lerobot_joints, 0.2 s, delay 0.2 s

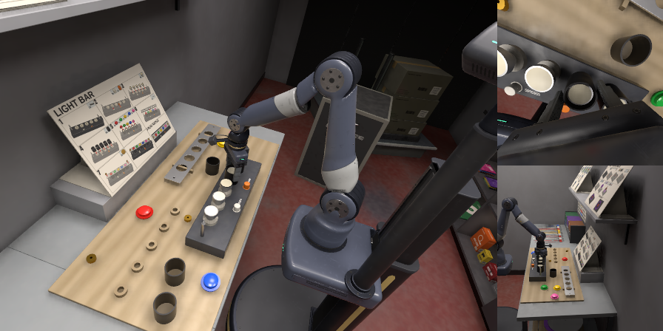R joints 15 28 101 0 51 -54, 432 -98 105, -1 0 -100, 64 -77 0, 65. Torso joints 538. Base. Camera 266 674 795, 11 -77 -63, -95 -28 17
{"j1.pos": 14.6, "j2.pos": 28.5, "j3.pos": 101.4, "j4.pos": -0.3, "j5.pos": 50.5, "j6.pos": -54.3, "grip.pos": 59, "t1.pos": 538.0, "forward.pos": 0.0, "left.pos": 0.0, "turn_left.pos": 0.0}

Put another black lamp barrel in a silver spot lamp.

{"j1.pos": 14.6, "j2.pos": 27.1, "j3.pos": 101.0, "j4.pos": -0.3, "j5.pos": 52.2, "j6.pos": -54.3, "grip.pos": 59, "t1.pos": 538.0, "forward.pos": 0.0, "left.pos": 0.0, "turn_left.pos": 0.0}
